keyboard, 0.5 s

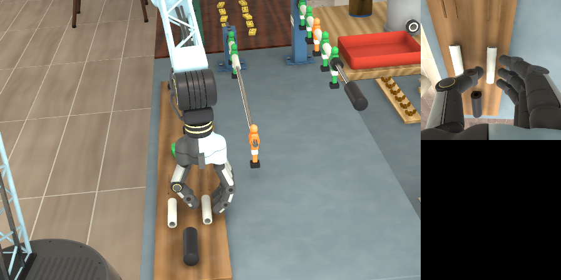R -78 832 1252, 0 100 0, 100 0 5, 29, tips 0 -28 175, 30 25 178, 0 25 178, -30 25 178. Camera 873, -4 48 88, 100 8 0

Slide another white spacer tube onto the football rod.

> f14 x6 thumb 0 2 0 index 0 -1 0 middle 0 -1 0 ring 0 -1 0
